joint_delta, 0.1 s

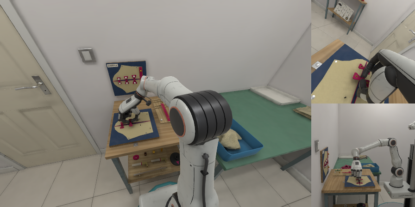R joints -6 11 100 15 83 -120, 537 186 34, -2 0 -100, 2 100 0, 0, tips 24 53 154, 26 80 156, 10 64 89, -14 61 79, -31 59 72. Torso joints 271. Base. Head -14 37. Camera 26 136 553, 78 -19 -60, -24 -97 0

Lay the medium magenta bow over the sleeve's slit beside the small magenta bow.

R500512488494509515500t501507497i501493496m500499500r500500500l501500500 B500500500
